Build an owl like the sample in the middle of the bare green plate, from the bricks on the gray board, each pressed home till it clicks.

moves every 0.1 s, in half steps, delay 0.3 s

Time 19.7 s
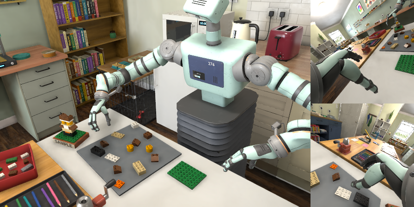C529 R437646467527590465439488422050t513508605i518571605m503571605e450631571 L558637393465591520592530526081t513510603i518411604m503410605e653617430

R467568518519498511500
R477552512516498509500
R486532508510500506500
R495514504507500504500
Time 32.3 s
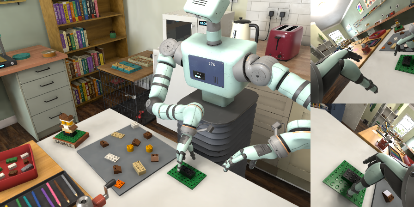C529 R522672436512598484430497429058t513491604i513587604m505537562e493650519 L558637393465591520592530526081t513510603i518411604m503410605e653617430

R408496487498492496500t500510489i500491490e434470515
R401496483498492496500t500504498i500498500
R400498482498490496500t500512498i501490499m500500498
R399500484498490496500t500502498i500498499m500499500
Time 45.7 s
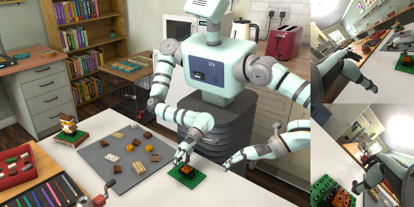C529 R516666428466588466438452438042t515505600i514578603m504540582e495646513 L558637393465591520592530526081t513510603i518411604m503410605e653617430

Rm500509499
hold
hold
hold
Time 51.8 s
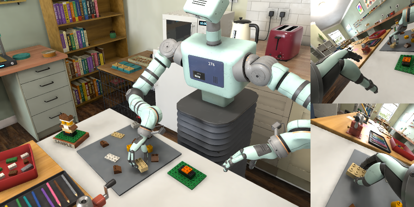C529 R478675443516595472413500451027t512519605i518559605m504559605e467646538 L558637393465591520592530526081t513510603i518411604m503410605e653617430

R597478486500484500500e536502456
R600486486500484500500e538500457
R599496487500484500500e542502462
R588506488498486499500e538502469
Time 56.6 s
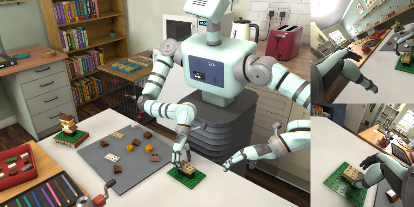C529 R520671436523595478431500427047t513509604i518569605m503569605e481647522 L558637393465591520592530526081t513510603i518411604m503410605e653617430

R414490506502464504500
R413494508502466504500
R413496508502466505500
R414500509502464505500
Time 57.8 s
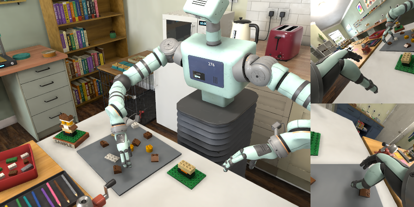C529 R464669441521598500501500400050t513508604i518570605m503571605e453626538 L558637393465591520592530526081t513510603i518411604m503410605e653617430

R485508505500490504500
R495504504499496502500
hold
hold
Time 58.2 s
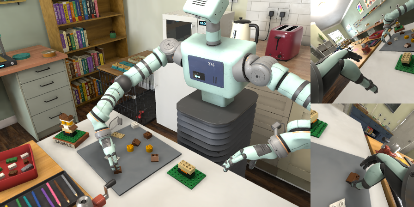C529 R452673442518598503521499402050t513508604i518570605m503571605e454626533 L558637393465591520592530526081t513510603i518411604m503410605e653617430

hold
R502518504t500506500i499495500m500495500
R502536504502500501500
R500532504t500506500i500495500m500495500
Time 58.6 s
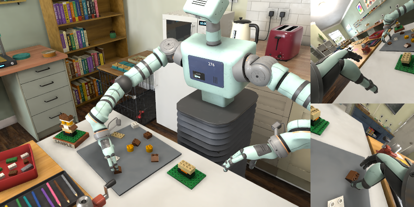C529 R451674442517598503523499403050t513508604i518570605m503571605e455626533 L558637393465591520592530526081t513510603i518411604m503410605e653617430

R502520504t500505500i500495500m500495500
Rt500504500i500495500m500495500
R501500503t500504500i500495500m500495500
Rt500504500i500495500m500495500
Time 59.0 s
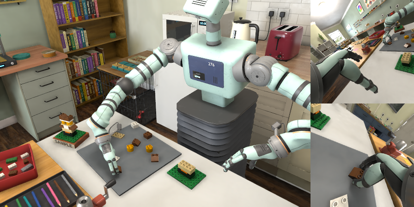C529 R451681442517599504523500403039t513514604i518565605m503565605e457628532 L558637393465591520592530526081t513510603i518411604m503410605e653617430

Rt500504500i500495500m500495500
Rt500499500i500494500m500495500
Rt500504499i500498499m500500499
Rt500509498i500497499m500500499
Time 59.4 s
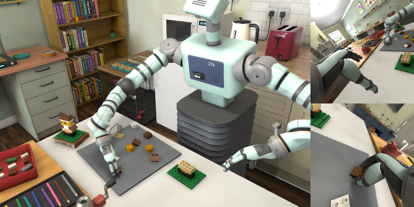C529 R451681442517599504523500403029t513517605i518560606m503560605e457629532 L558637393465591520592530526081t513510603i518411604m503410605e653617430

Rt501514497i500496498m500500499
Rt501512498i500494499m500498500
Ri500492498m500496499
R501494503
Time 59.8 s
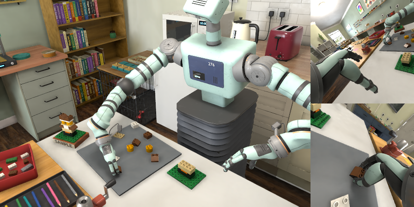C529 R451681442517599504523500403029t513517604i518558605m503559605e457629532 L558637393465591520592530526081t513510603i518411604m503410605e653617430

R503486502
R511474501
R528464500500506500500
R545458498500514500500
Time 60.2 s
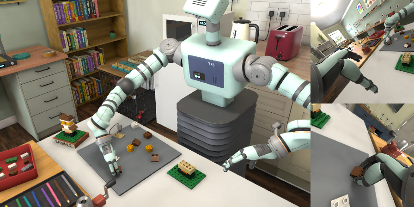C529 R451681442517599504523500403027t513519604i518559605m503559605e457629532 L558637393465591520592530526081t513510603i518411604m503410605e653617430

R565458495498524499500
R580462493498532499500
R586466491500536500500
R588470490501536498500
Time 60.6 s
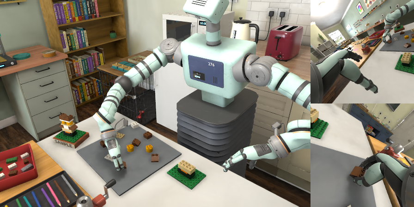C529 R459674441516599503515500401027t513519604i518558605m503559605e455627535 L558637393465591520592530526081t513510603i518411604m503410605e653617430

R588476490499534497500
R588480490499534497500
R588482490501536498500
R591484490500536500500
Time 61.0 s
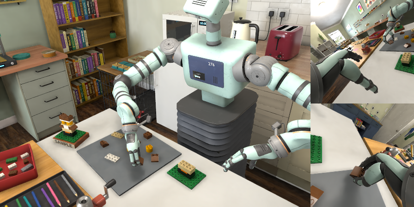C529 R478667438516599498489500401027t513519604i518558605m503559605e454626535 L558637393465591520592530526081t513510603i518411604m503410605e653617430

R591486490498536499500
R590490491499536497500
R592494492501536498500
R590498491500536500500
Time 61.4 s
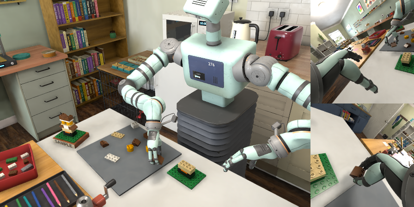C529 R498664435515599494463500407027t513519604i518558605m503559605e460628526 L558637393465591520592530526081t513510603i518411604m503410605e653617430

R584504490500532500500
R574510491500528500500
R552514497500522500500
R530516501500514500500
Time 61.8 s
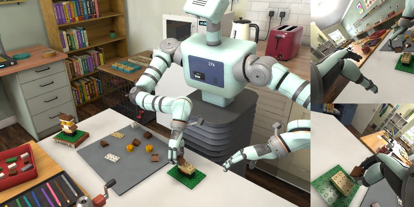C529 R515664433514598490442500419027t513519604i518558605m503559605e475632513 L558637393465591520592530526081t513510603i518411604m503410605e653617430

R513512501
R503506502
hold
hold
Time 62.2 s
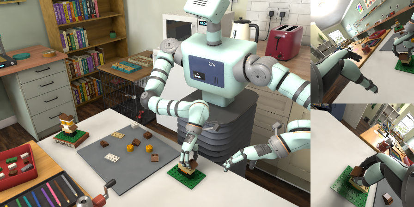C529 R528667431512599488429501430027t513519604i518558605m503559605e488636507 L558637393465591520592530526081t513510603i518411604m503410605e653617430

hold
R501502503501502503500
R502504501
R500502500502502501500
R499500502t502511498i499493499
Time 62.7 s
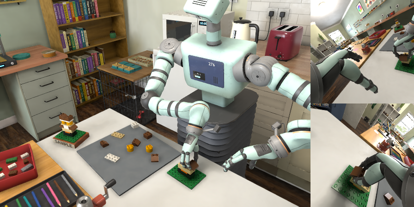C529 R528668431512599488429501430027t513519604i518558605m503559605e488636507 L558637393465591520592530526081t513510603i518411604m503410605e653617430

R500502504
R500502504
hold
hold
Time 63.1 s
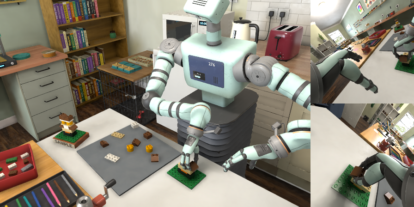C529 R528670431511599489428501431027t513519604i518558605m503559605e489636507 L558637393465591520592530526081t513510603i518411604m503410605e653617430

R500500504497498498500t502515496i499489497m500494499
R500502504493498496500t502518495i499487496m500494498
R499504506495498497500t502519495i500486496m500493498
R497506505
R497506505t501519495
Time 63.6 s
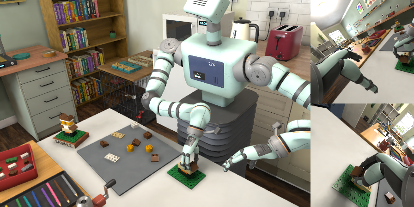C529 R528670431512599488428500430027t514519604i517559606m503559605e489637508 L558637393465591520592530526081t513510603i518411604m503410605e653617430

R497506505
hold
hold
R500500504t500510498i499493498m500497499
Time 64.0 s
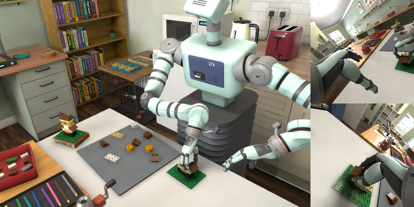C529 R528671432513598486429499430026t514519604i518558605m503558605e487638509 L558637393465591520592530526081t513510603i518411604m503410605e653617430

R501496503500500500500t499500500i500500501m500499500
Rt500499500i500501500m500501500
Rt500499500i500502500m500502500
R501496503t500499500m500503500
R500494504t500498500i500503500m500503500
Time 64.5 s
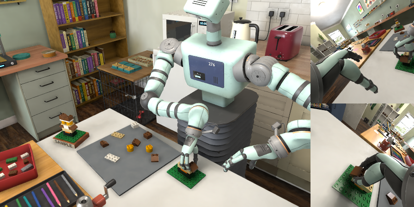C529 R527671432513598486429499430028t514518605i518559605m503559605e487638509 L558637393465591520592530526081t513510603i518411604m503410605e653617430

R496486507t500491500i500509500m500508500
R492476514t499491500i500510500m500509500
R482472531500494500500
R471474548500486500500t499497500e449498533
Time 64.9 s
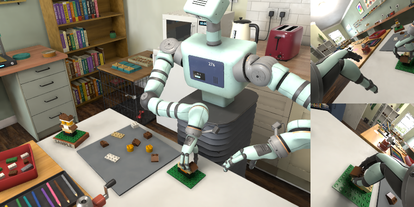C529 R528671432513598486429499430032t514517605i518561606m503562605e487638509 L558637393465591520592530526081t513510603i518411604m503410605e653617430

R456478565499476502500e428494549
R448482576502470501500e416494567
R445488581502468501500e416492579
R446492582502466501500e420486588
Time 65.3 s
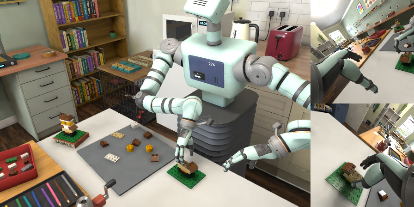C529 R524666438514598487433499426049t513508605i518571606m503570605e481638513 L558637393465591520592530526081t513510603i518411604m503410605e653617430

R446496582502466501500e427480596
R445498581502466501500
R444500583502466501500
R445500584502468501500
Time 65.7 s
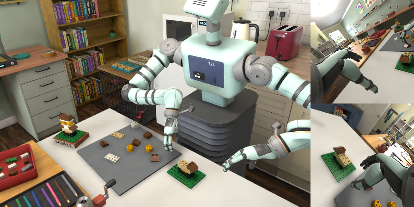C529 R510663457516598491455499411050t513508605i518571606m503570605e463636531 L558637393465591520592530526081t513510603i518411604m503410605e653617430

R446502582502468501500
R445504581502466501500
R445506581502466501500
R446508582500466500500
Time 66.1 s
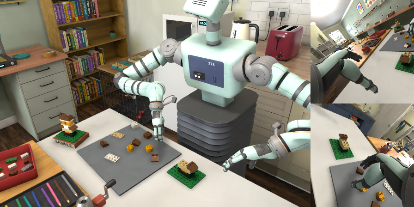C529 R500664473516598495476499403050t513508605i518571606m503570605e450630555 L558637393465591520592530526081t513510603i518411604m503410605e653617430

R446508582500466500500
R445510581502466501500
R445512581502466501500
R446512580502468501500
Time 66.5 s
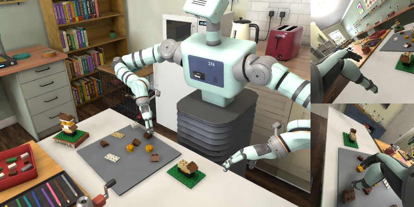C529 R487666493516599500505499400050t513508605i518571606m503570605e446617580 L558637393465591520592530526081t513510603i518411604m503410605e653617430

R446512580502468501500
R449514577499468502500
R458516566499470502500
R467516550500472500500
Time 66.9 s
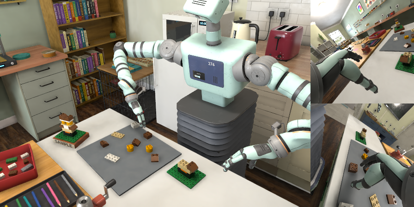C529 R476668509515599504526500404050t513508605i518571606m503570605e448600596 L558637393465591520592530526081t513510603i518411604m503410605e653617430

R480514530500480500500
R491510516502490501500
R498504508502496501500
hold
